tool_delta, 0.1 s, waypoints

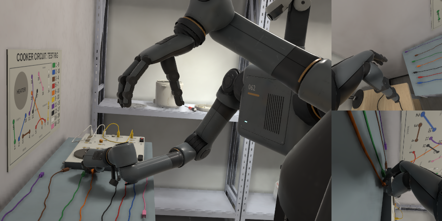R -233 451 1186, -11 66 75, -97 -22 6, 0, tips 14 40 122, 25 58 125, 6 44 70, -13 40 62. L -20 96 665, 0 100 0, 93 0 36, 96, tips 17 13 122, 29 -106 123, 6 -107 125, -18 -107 121. Base. Camera 468, 1 17 99, 100 -8 0

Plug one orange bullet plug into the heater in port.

R483505487501500499500t507519493i498476489m500500497r500500497 L500500500 B500500500
